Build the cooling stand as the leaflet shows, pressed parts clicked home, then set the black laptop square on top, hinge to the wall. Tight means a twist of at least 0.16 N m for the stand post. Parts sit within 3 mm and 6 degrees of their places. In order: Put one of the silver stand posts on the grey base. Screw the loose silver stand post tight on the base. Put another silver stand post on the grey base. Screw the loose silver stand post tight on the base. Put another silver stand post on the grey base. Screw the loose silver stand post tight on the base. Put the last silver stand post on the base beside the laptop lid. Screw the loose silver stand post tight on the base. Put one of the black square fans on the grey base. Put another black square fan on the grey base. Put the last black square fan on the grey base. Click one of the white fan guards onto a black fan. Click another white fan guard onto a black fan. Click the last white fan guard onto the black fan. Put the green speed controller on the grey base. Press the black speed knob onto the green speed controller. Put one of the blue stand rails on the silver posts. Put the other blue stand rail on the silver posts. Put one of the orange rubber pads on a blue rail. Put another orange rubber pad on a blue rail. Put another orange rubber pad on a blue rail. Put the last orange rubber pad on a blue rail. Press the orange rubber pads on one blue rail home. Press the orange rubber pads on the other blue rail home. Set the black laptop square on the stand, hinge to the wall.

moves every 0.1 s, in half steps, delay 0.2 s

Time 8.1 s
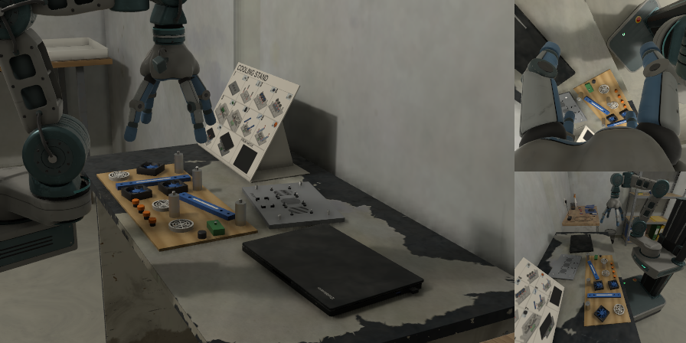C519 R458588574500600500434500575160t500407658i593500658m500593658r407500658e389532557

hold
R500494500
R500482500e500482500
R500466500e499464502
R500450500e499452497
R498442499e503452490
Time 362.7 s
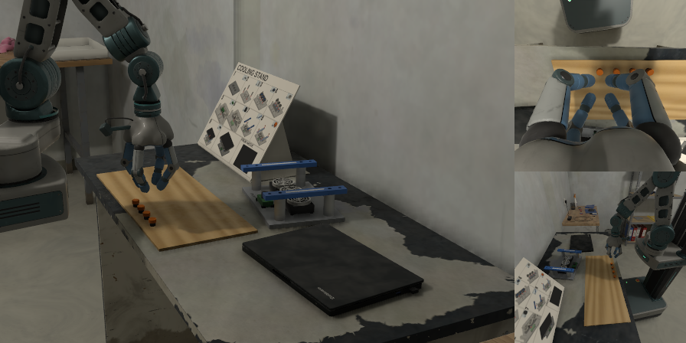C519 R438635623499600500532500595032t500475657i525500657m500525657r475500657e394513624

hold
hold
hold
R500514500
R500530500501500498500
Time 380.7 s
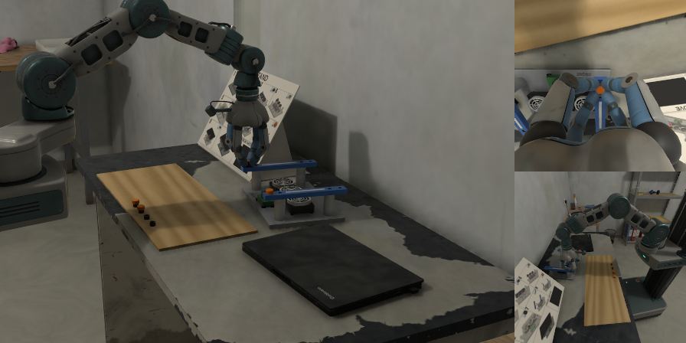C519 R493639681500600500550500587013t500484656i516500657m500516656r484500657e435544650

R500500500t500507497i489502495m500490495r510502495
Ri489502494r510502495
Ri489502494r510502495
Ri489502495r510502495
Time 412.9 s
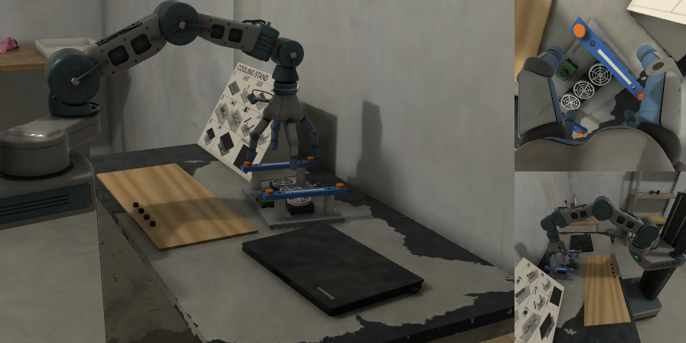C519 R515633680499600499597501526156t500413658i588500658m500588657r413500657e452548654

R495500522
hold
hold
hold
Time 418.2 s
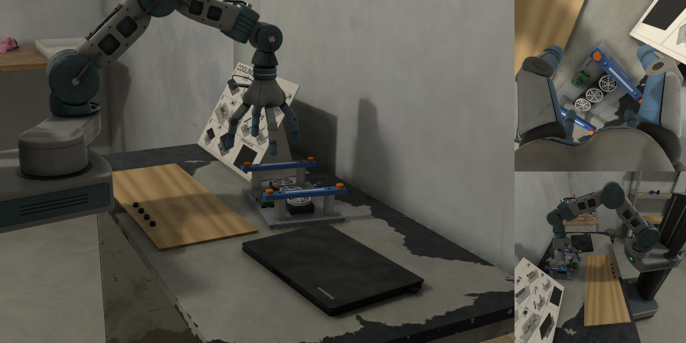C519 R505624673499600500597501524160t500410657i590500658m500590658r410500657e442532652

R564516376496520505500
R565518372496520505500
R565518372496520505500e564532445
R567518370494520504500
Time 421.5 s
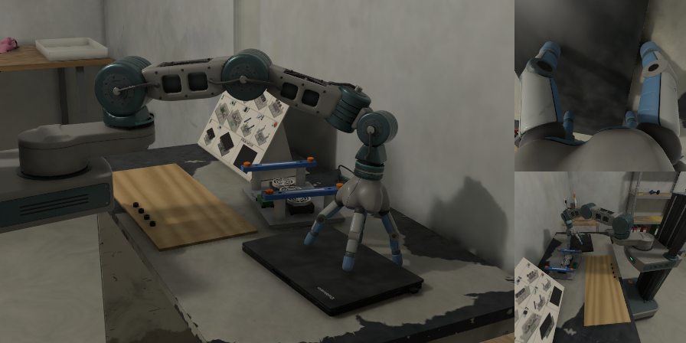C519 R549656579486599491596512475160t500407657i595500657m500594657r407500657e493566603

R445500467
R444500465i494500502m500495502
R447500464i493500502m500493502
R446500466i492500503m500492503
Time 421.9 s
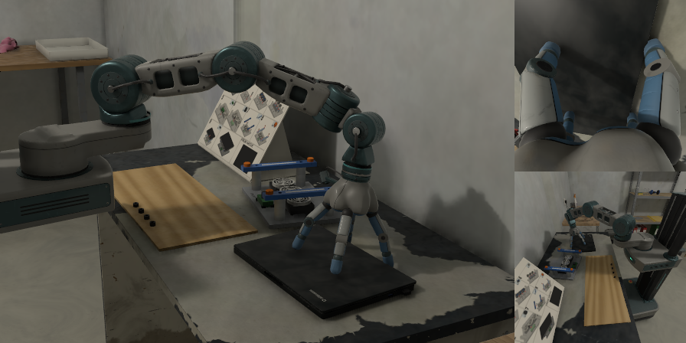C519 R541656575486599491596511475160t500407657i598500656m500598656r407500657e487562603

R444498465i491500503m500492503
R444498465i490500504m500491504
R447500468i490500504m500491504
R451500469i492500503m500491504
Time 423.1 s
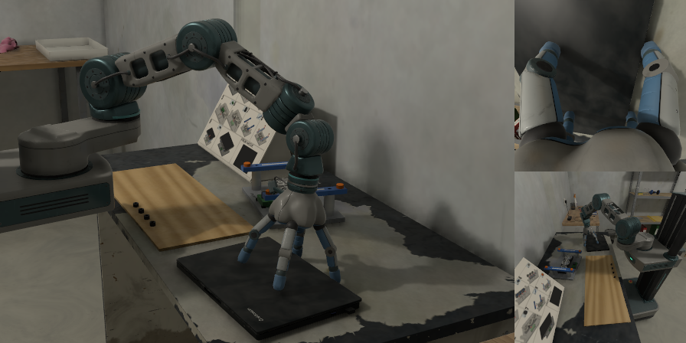C519 R513656558486599491596511475160t500407657i594500658m500594657r407500657e472551597

R447500468
R447502468i491500503
R449502471
R449500471
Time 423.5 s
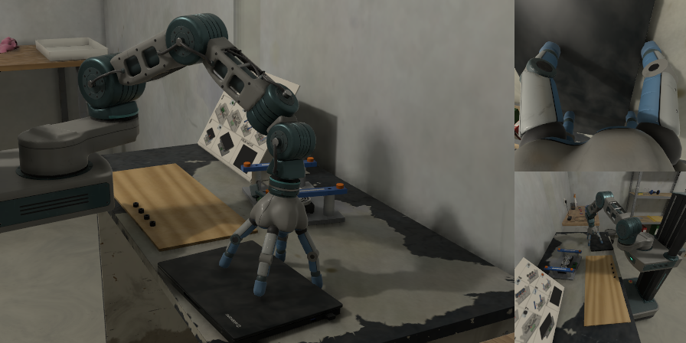C519 R504656552486599492596511475160t500407657i594500657m500593658r407500657e467548594

R447500468i491500503m500492503
R447500468i491500503
R449502469m500493503
R454502473
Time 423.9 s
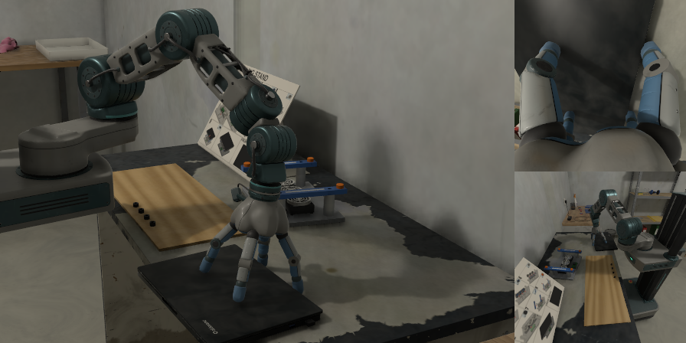C519 R495656547486599492596511475160t500407657i594500657m500592658r407500657e463546591

R461500477m500502499
R470500482499500502500i496500501m500506497
R481500488i499500500m500507497
R488500492i498500501
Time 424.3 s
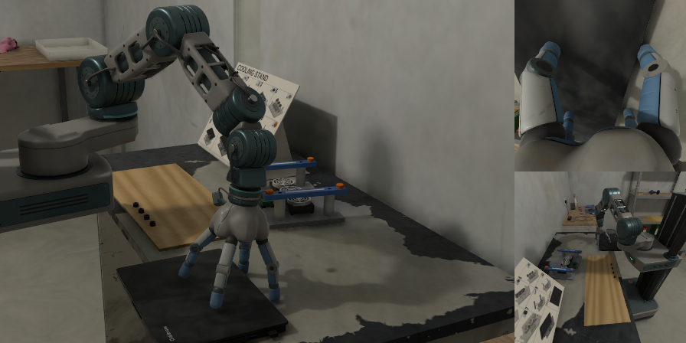C519 R486656542486599492596512474160t500407657i590500659m500587660r407500657e459544588

R498496499
R509490505i496500502
R513476506m500501500
R511466506i499500500e496490513
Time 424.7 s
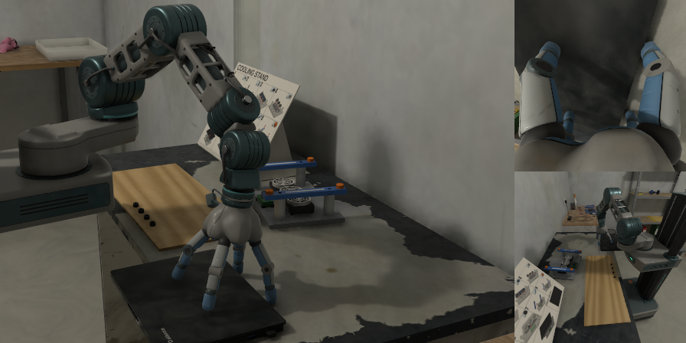C519 R484656541485599492596512474160t500407657i592500658m500593657r407500657e459544588

R505474504i503500499
hold
Ri503500499
Ri502500499
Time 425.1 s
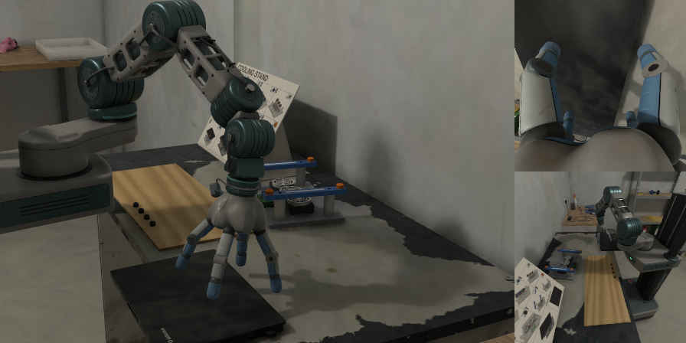C519 R486650542485599491596512474160t500407657i591500658m500594657r407500657e458542590

hold
R500490500501500498500t500512500i489500499m500488500r512500500
R501474498504500495500i488500500
R499452497505500491500t500511500i489500500m500489500r511500500
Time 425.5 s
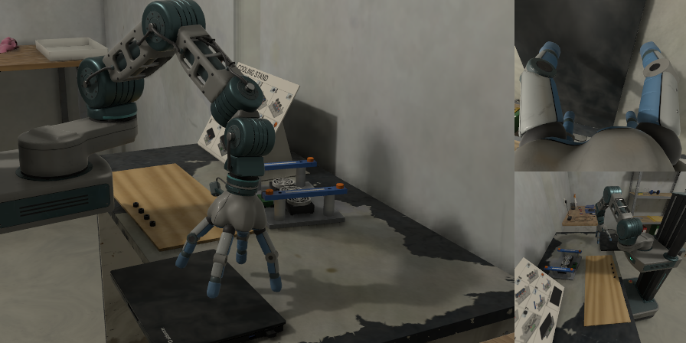C519 R486650542486599492596512474160t500410658i591500658m500591658r409500658e458541590

R499434497509500486500t500511500i489500500m500489500r511500500
R498426499509500484500t500512500i489500500m500489500r511500500
R496430499509500486500t500511500i489500500m500489500r511500500
R498446499508500490500t500511500i489500500m500489500r511500500
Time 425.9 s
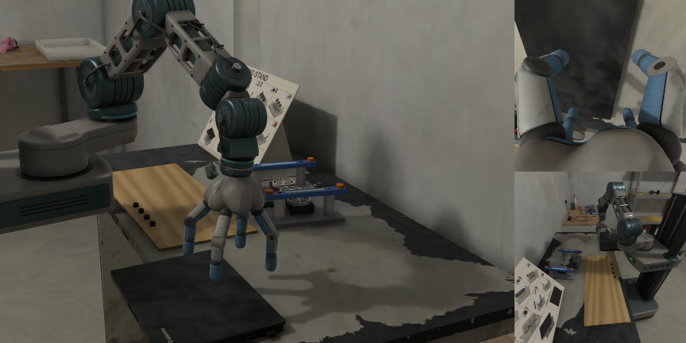C519 R486638542494600496597504475131t500426658i576500658m500576658r424500658e451534591

R500466500506500494500t500512500i489500500m500489500r511500500
R501482498t500511500i489500500m500489500r511500500
Rt500511500i489500500m500489500r511500500
Rt500512500i489500500m500489500r511500500
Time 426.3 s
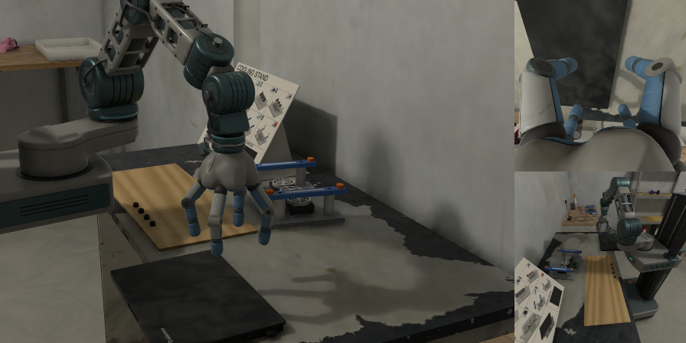C519 R486629542500600500597500475104t500440658i563500658m500563658r437500658e447530592

Rt500512500i488500500m500489500r512500500
Rt500512500i488500500m500488500r512500500
Rt500505500i488500500m500488500r512500500
Rt500505500i494500500m500494500r506500500
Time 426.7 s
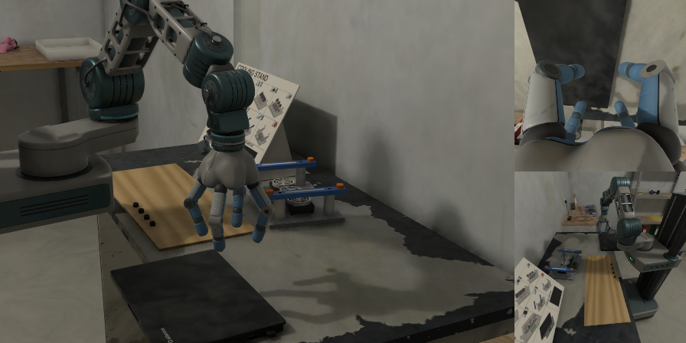C519 R486629542500600500597500475077t500455658i550500658m500551658r450500658e447530592

Ri494500500m500494500r506500500
Rt500505499i494500499m500494499r506500499
Rt500501499i498500499m500498499r502500499
Ri499500500m500499500r501500500 B497500502
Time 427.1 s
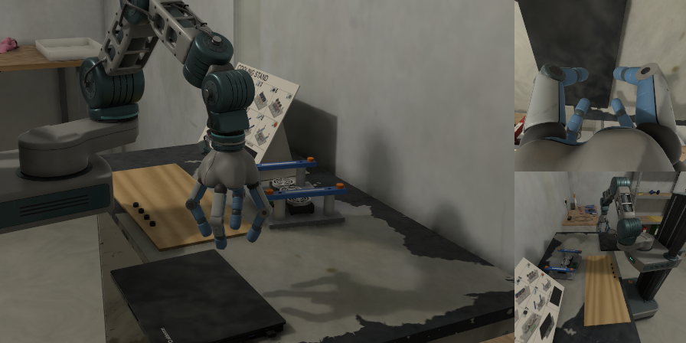C519 R486629542500600500597500475063t500460658i542500658m500542658r459500658e447530592

Rt500498500 B492500505
R498498499501500498500 B486500509
B480500512
R498500499 B475500516
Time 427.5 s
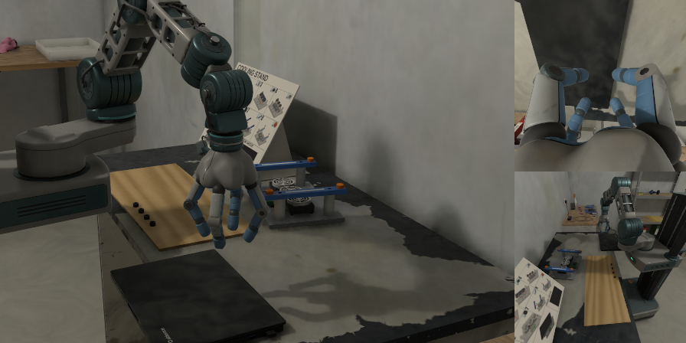C519 R484629542500600500597500476062t500460657i541500658m500541658r459500658e444530591

B470499520
R499500502 B464499523
B459499524
B454499526
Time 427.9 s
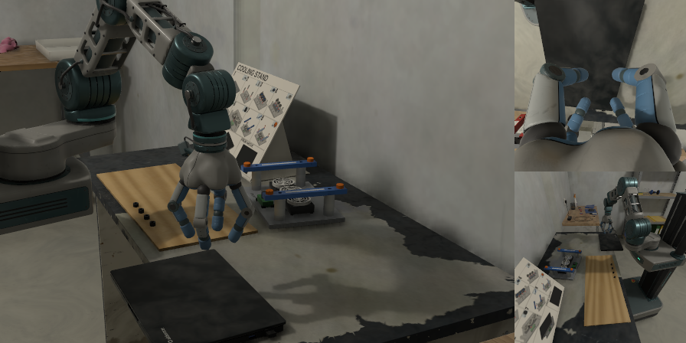C519 R476629541500600500598500482063t500459657i541500658m500541658r459500658e433530587

B450499530
B446498533
B442498536
B439498537
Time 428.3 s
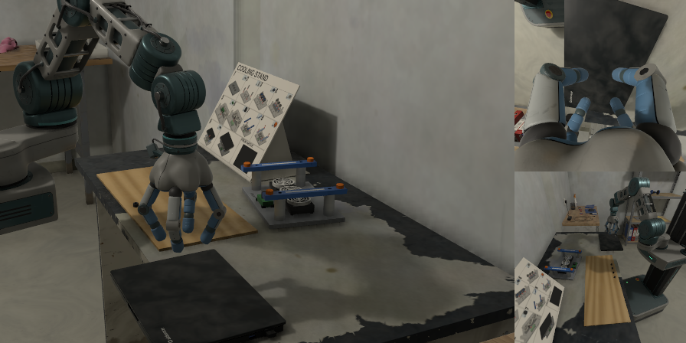C519 R462629537500600500600500491063t500459657i541500658m500541658r459500658e415529580

B436498537
B433497540
B430497542
B429497542
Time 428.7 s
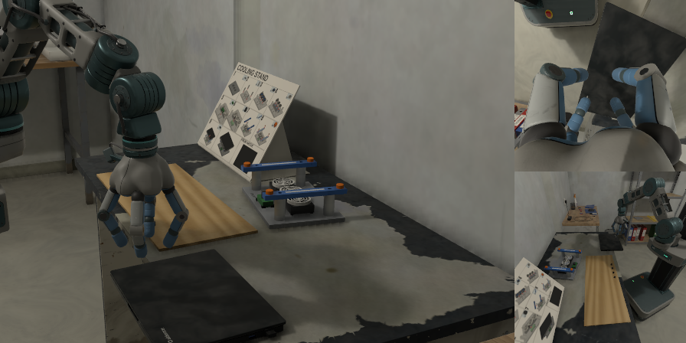C519 R445629531500600500600500503063t500459657i541500658m500541658r459500658e393529567

B428497542
B427497543
B427497543
B427497543
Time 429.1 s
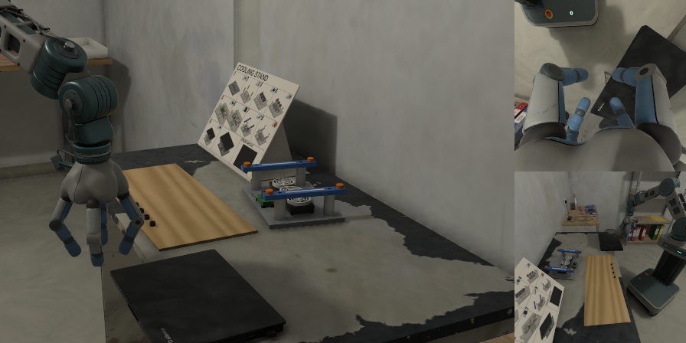C519 R426629521500600500599500516063t500459657i541500658m500541658r459500658e370529550

B427497544
B428497543
B430497542
B432497540
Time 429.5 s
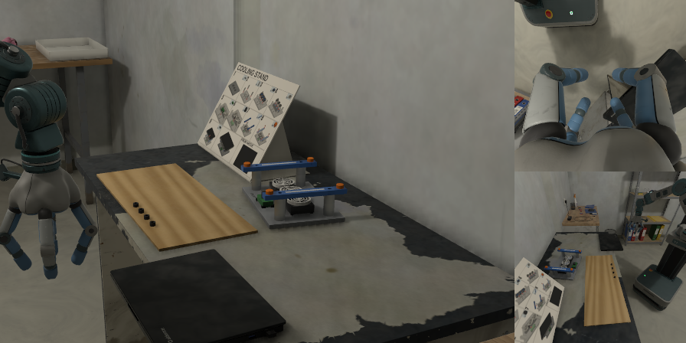C519 R409629509500600500596500529063t500459657i541500658m500541658r459500658e350529530

B434497539
B437497537
B440498535
B444498532
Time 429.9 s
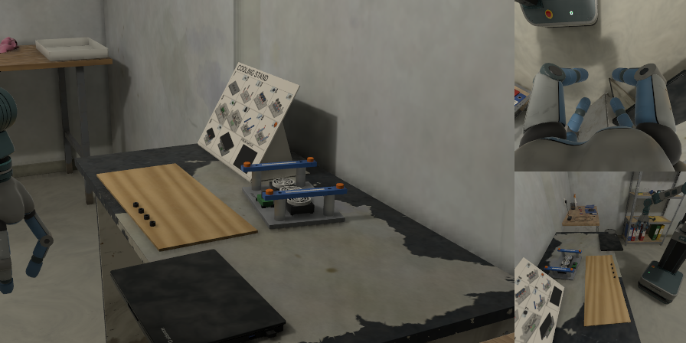C519 R395629496500600501591500541063t500459657i541500658m500541658r459500658e333529510

B448498531
B452498529
B456499525
B461499522
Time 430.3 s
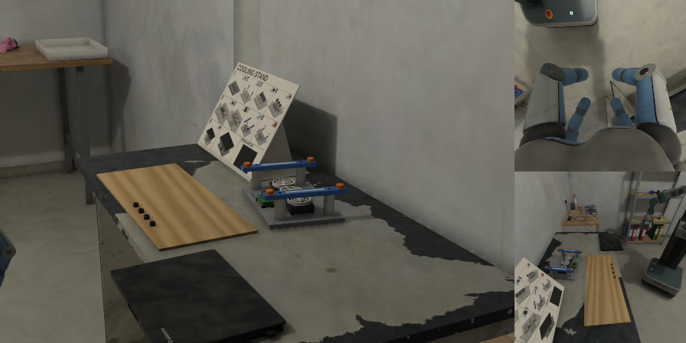C519 R385629484500600501587500550063t500459657i541500658m500541658r459500658e322529492

B467499520
B472499517
R502500499 B477499512
R502500499 B483499509
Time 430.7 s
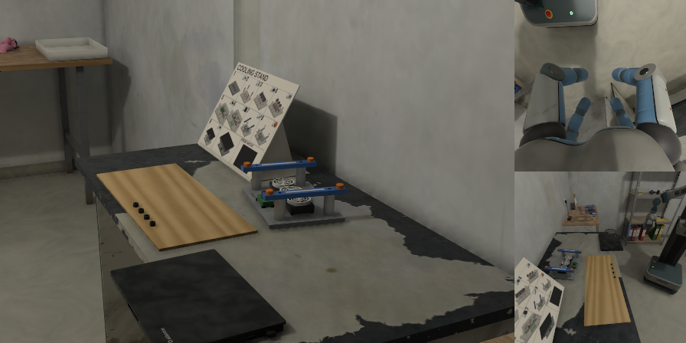C519 R379629476500600501584500555063t500459657i541500658m500541658r459500658e316529480

B489499506
B494499504
hold
hold
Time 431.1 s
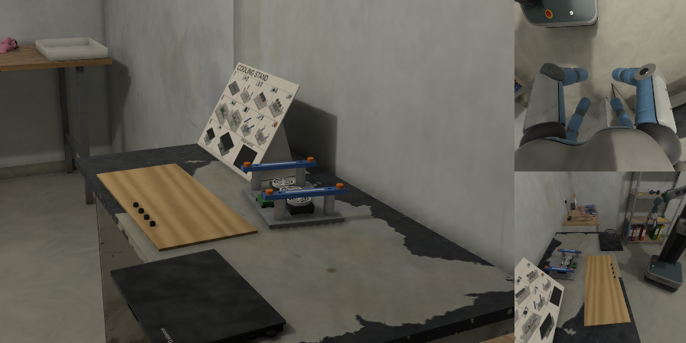C519 R378629472500600501583500556063t500459657i541500658m500541658r459500658e314530475

hold
B500500500 E497499
E478491
E448478
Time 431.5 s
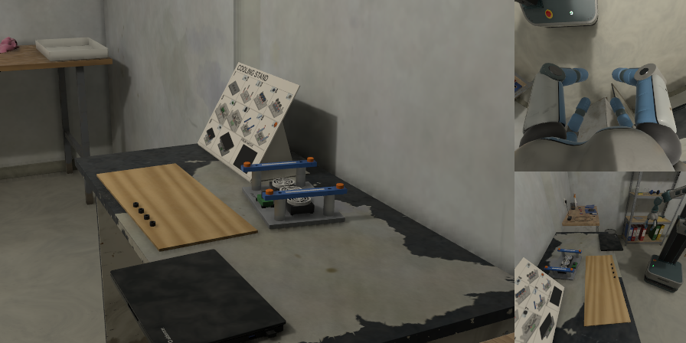C519 R378629472500600501583500556063t500459657i541500658m500541658r459500658e314530475

E417464
E398457
E400458
E423468
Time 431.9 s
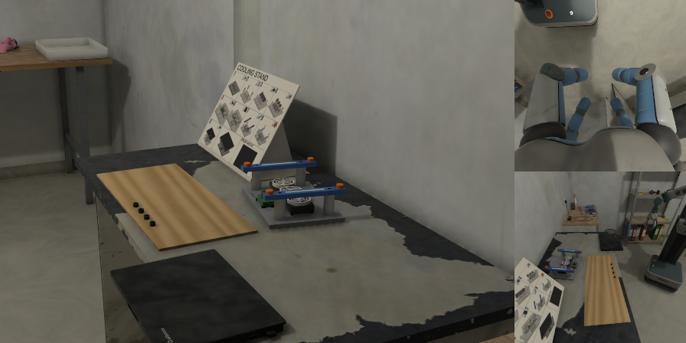C519 R378629472500600501583500556063t500459657i541500658m500541658r459500658e314530475

hold
hold
hold
hold
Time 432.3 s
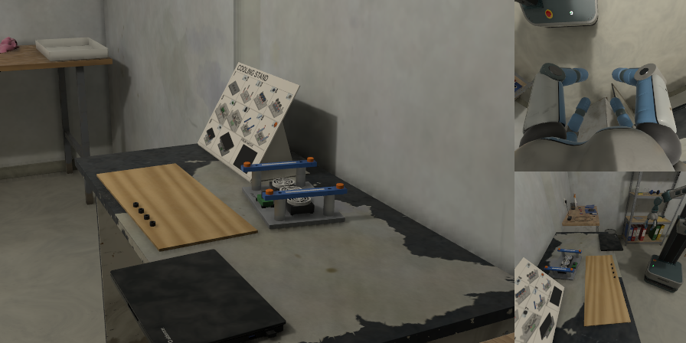C519 R378629472500600501583500556063t500459657i541500658m500541658r459500658e314530475

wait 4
R506504502501502498500
R515512506501506496500
R528522512501512491500
R538530519502518487500e524508507
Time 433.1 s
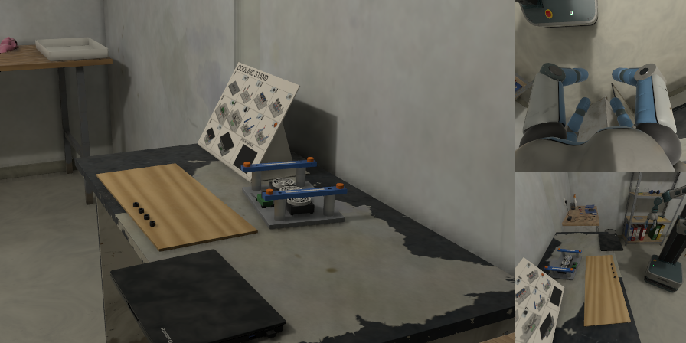C519 R378630472501600501583499556063t500459657i541500658m500541658r459500658e315530475

R547536523502524482500e529504510
R558544528504528481500e533510513
R567548534507532476500e541516514
R573550538512538472500e544522511
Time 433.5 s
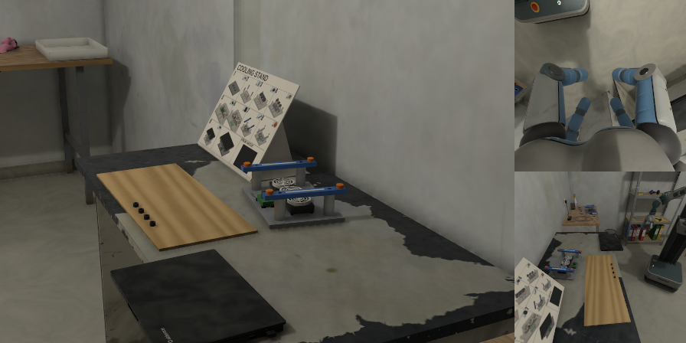C519 R387636477511599501590490543063t500459657i541500658m500541658r459500658e321532477

R577554543516542470500e551524514
R580554550522544469500e556526514
R580550553528548466500e559528514
R576546552534550465500e559530514
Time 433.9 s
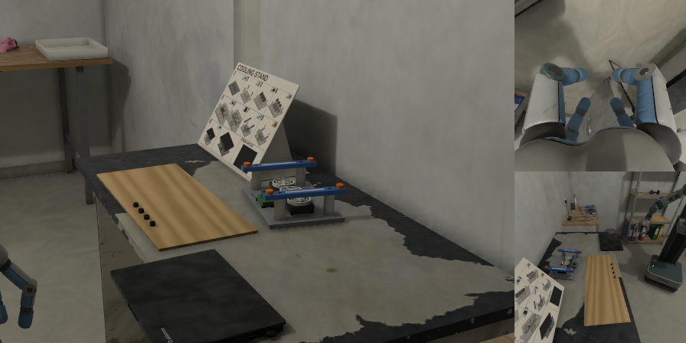C519 R403647485530595504594470515063t500459657i541500658m500541658r459500658e332537480

R572538554541550465500e560532512
R566534553548550465500e559534509
R559526548554550467500e558538508
R549516546560548469500e560536508
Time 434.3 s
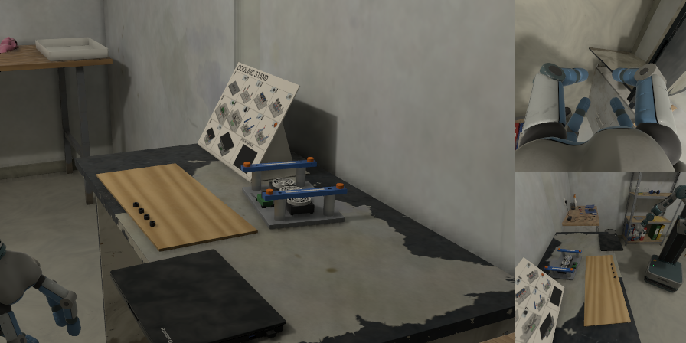C519 R420656496554584512583451473063t500459657i541500658m500541658r459500658e345544483

R538506540566544470500
R528502534570540473500
R518494530574538478500e555542504
R508490530577532480500e576536509
